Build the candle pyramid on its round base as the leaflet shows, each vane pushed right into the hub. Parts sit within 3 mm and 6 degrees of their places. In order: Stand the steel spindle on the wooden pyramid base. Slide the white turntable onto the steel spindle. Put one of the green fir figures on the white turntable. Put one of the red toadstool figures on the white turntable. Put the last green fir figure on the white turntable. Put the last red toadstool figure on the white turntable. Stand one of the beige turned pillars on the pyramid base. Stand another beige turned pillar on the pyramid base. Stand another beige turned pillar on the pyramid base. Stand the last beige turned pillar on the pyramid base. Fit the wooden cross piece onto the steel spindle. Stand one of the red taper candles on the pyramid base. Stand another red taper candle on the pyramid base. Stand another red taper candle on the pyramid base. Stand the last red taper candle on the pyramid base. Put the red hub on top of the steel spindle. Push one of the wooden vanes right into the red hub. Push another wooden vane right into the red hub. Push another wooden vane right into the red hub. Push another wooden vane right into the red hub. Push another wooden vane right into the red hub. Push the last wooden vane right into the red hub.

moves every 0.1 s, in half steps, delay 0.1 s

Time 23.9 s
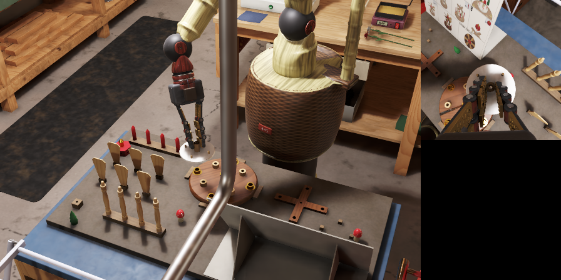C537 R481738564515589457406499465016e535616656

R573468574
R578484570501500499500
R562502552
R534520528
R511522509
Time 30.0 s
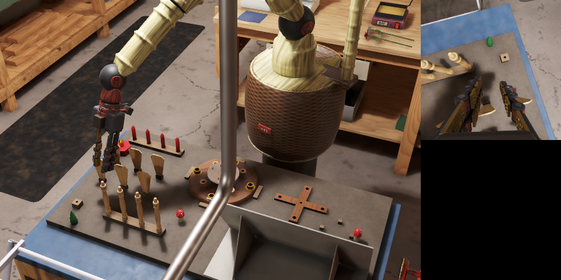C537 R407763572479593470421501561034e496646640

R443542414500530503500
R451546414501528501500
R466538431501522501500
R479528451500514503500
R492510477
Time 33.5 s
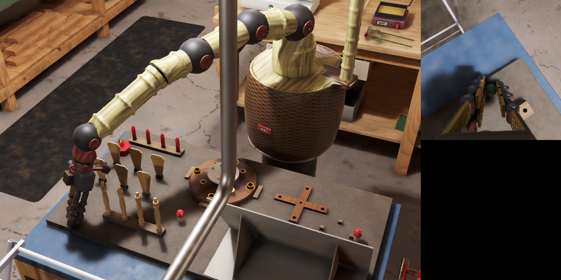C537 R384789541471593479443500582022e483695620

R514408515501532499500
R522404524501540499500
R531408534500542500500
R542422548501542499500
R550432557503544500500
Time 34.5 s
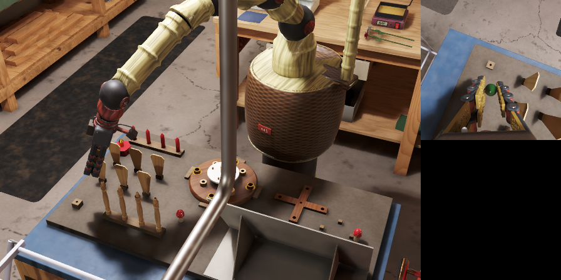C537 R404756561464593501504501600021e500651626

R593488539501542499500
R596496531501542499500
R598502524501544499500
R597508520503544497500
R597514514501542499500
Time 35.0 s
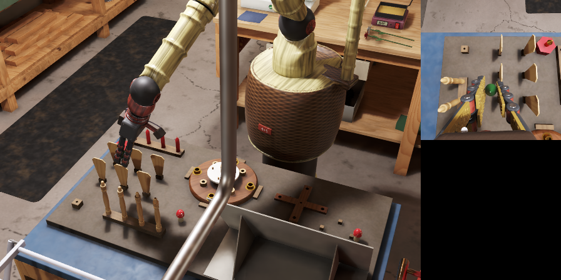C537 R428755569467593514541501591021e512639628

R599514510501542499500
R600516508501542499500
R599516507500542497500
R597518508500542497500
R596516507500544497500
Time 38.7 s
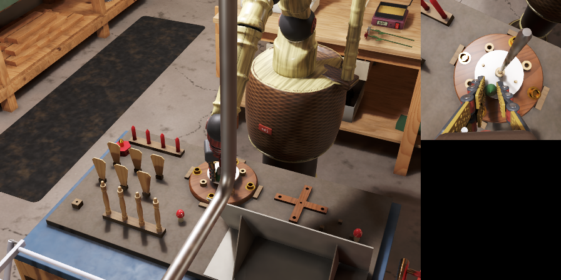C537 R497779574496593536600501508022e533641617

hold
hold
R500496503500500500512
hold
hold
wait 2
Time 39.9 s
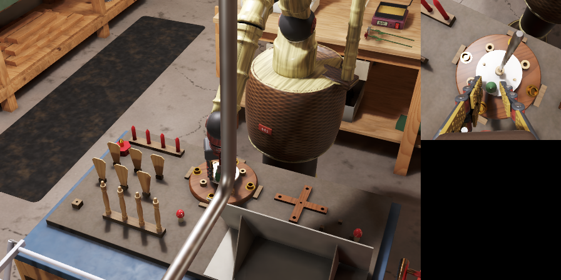C537 R497773572496593536600501508034e534639618

R564448452496468496500
R584482453496464496500
R594506454496464496500
R597516454496464496500
R597514454495466494500
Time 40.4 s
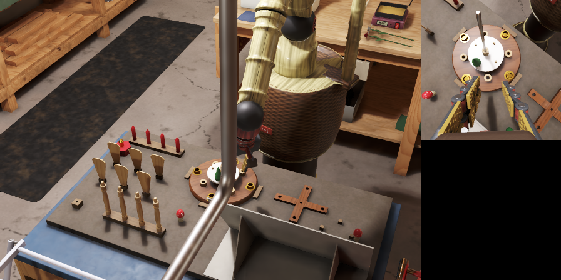C537 R511762561490594532595499531042e546633617

R597514457495466494500
R597514457495464494500
R598514456495464494500
R600512455495464494500
R597512454495466494500
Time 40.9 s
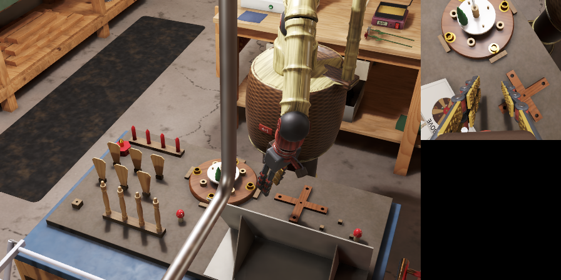C537 R539767547484596524579497562042e560635612

R597514454495466494500
R595514456495464494500
R598514456495464494500
R598514456495464494500
R597512454495464494500
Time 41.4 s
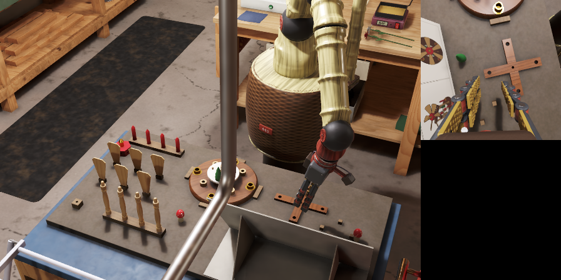C537 R564772535482597515555497583042e573639608

R595512456495464494500
R597512454493466493500
R597514454493466493500
R587512461495470494500
R566508472497480497500
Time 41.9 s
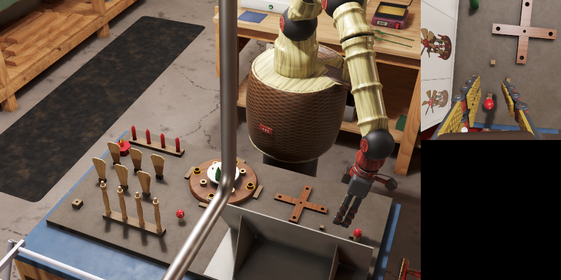C537 R589776523483598506527499596042e585646603

R540502482497490497500
hold
R501498501
R498496504
hold
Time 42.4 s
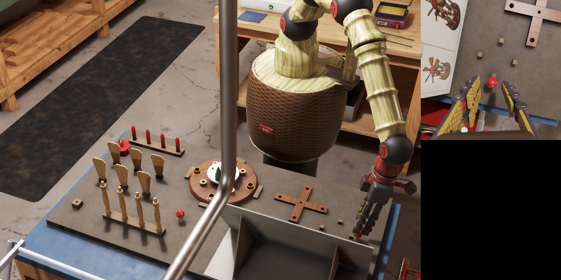C537 R599778518484599503517500598042e590649601

R501514504
R501546507
R500562508
R500548506
R500522503497500500500
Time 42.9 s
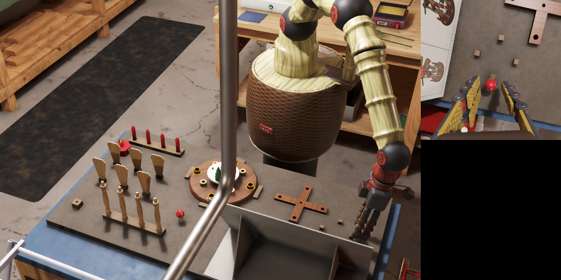C537 R599786519484599503517500598042e590654599

hold
hold
hold
R500498503500500500460
R500498503500500500460
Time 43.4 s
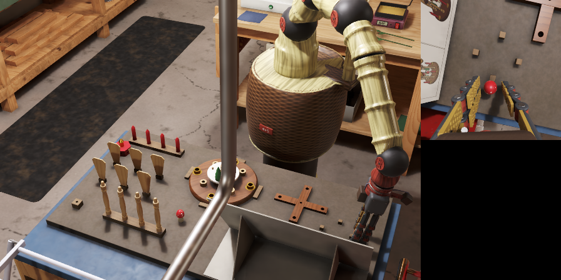C537 R599789519484599502517501598042e590656598

R500496503500500500460
hold
hold
R500496503499500499464
hold
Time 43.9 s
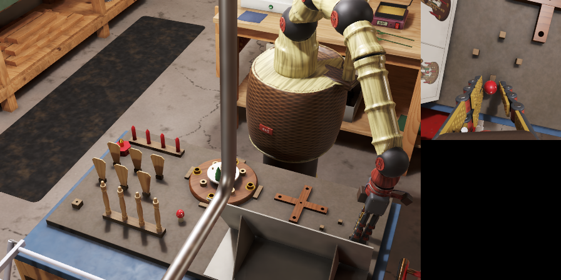C537 R599789519484599502517500598032e590656598

R500496503500500500500
hold
hold
R500484503
R500464503
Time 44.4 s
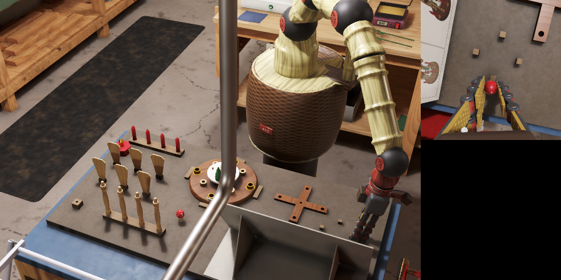C537 R599789519484599502517500598022e590656598

R487440512
R465424527
R437432544
R414456560
R404480570
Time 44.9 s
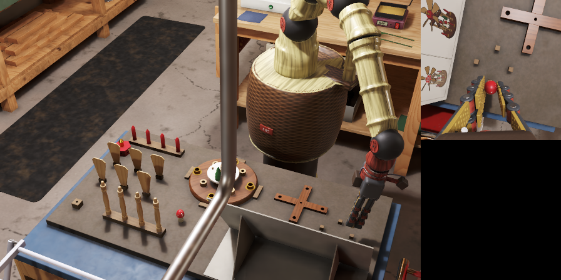C537 R595777522485599501517501599022e586644605

R401486570
R401486570
R401486570
R402486571
R402486571
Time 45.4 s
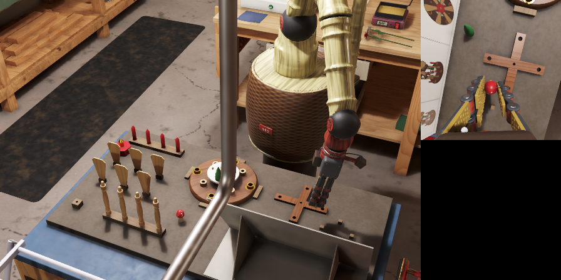C537 R568772540485599502517501599022e573632616

R401484569
R401484569
R401486569
R402486571
R402486571
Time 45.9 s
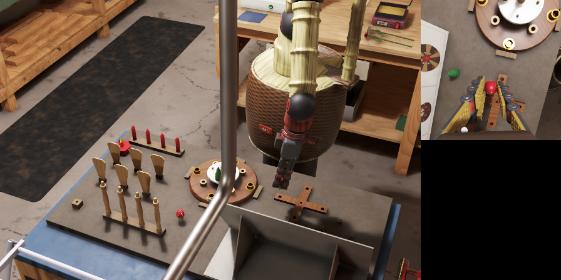C537 R542770557485599502517501599022e562624627

R401484569
R401486569
R401490569
R420504558
R450522535
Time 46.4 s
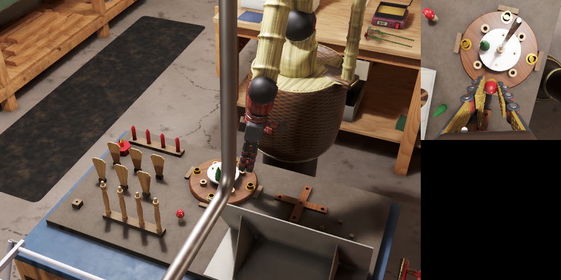C537 R517767575485599502517501599022e551620638

R481528515
R496516504
hold
hold
hold
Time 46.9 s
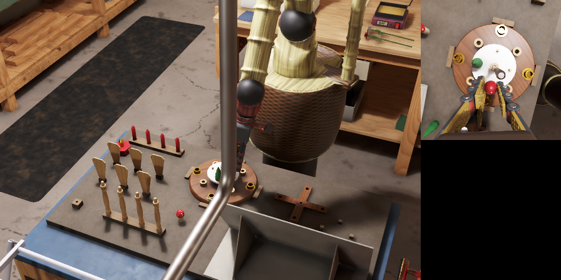C537 R511772579484599503517500598022e547621638

hold
R500502500500500497500
R499508499499500496500
R500512500
R500512503
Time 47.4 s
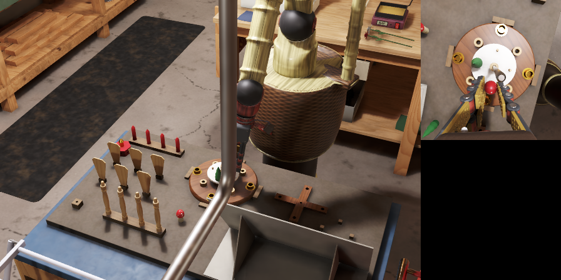C537 R511773579486599502517500598022e547622637

R500512503
R500512503
hold
hold
hold
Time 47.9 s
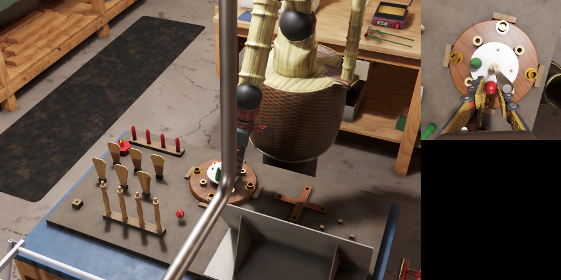C537 R510776579486599502517500598022e546624635

hold
R500498503500500500512
hold
hold
hold
hold
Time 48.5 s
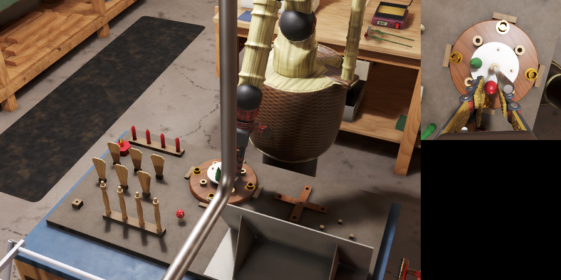C537 R510776579486599502517500599025e545624635

R500496503
R500490503
R500466503
R501442499500496500506
R511432479500482500500
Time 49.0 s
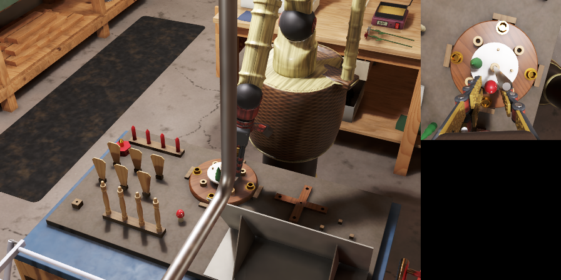C537 R510774579486599502517500599034e546623636

R526444457500468500500
R535474432500460500500
R543508420500458500500
R545524413500458500500
R546526411499460501500
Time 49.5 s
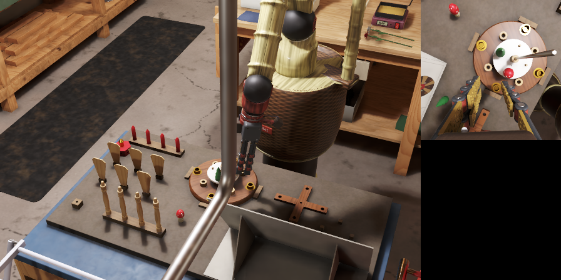C537 R517765566486599498491500600040e551620635

R546524414499460501500
R547524416497458500500
R546522414497458500500
R545522416497460500500
R537520431497470500500
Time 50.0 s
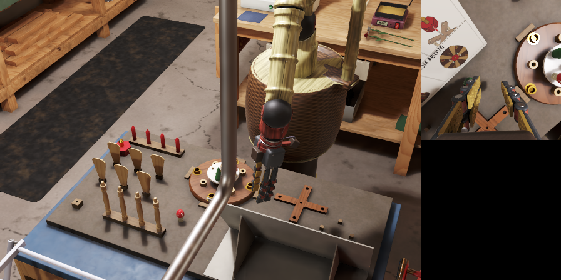C537 R529772543486599494456499590040e554629620

R529514449497482500500
R515506475497492500500
hold
hold
R498496504499500499500
